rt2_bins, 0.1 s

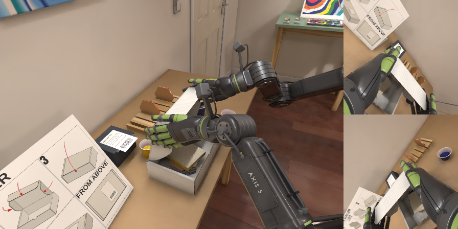R 604 -15 232, 68 69 -24, 57 -71 -42, 32, tips 56 104 74, 28 146 94, 5 156 99, -17 148 94, -40 121 87. L 623 70 233, 36 -90 -25, -80 -43 42, 31, tips 55 -104 74, 28 -145 95, 5 -155 100, -17 -148 93, -40 -123 85. Base. Camera 473 565 614, 26 -76 -60, -96 -29 -5

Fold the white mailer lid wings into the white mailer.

0 120 130 122 123 114 128 177 128 128 128 128 128 128 128 127 129 128 127 129 128 128 128 120 130 122 126 113 128 180 128 128 128 128 129 129 128 128 128 128 129 129 128 128 128 128 128 128
